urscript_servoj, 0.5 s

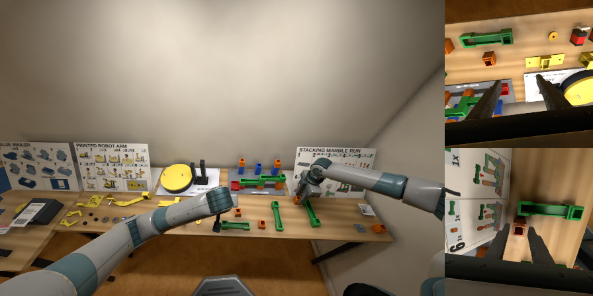R joints 53 63 -84 96 70 -65 -46, 513 -457 55, 0 1 -100, -99 15 0, 42. L joints 35 12 -70 122 14 -112 74, 467 -20 151, 42 -2 -91, 5 100 0, 78. Torso joints 884. Base. Camera 137 -8 814, 72 -4 -69, -6 -100 0
servoj([0.9234, 1.1066, -1.4653, 1.6715, 1.2162, -1.1279, -0.7949]) # right
rq_move(172) # right
servoj([0.6035, 0.2074, -1.2257, 2.1318, 0.2505, -1.9557, 1.2846]) # left
rq_move(99) # left
set_torso([0.884])
set_base([0.000, 0.000, 0.0000])

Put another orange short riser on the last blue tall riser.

servoj([0.9216, 1.1010, -1.4678, 1.6693, 1.2058, -1.1303, -0.7873]) # right
rq_move(252) # right
